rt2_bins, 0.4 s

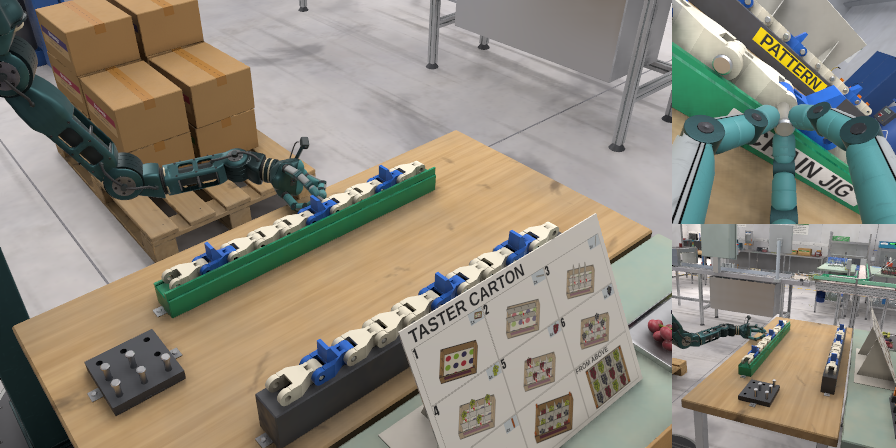R 549 -401 59, 0 -100 6, -98 1 18, 10, tips 0 -13 153, 11 7 153, -12 7 152. Base. Camera -152 -1472 921, 46 66 -59, 80 -60 -4

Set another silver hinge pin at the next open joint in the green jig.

0 128 121 128 128 128 128 255 128 128 128 128 128 128 128 128 128 128 128 128
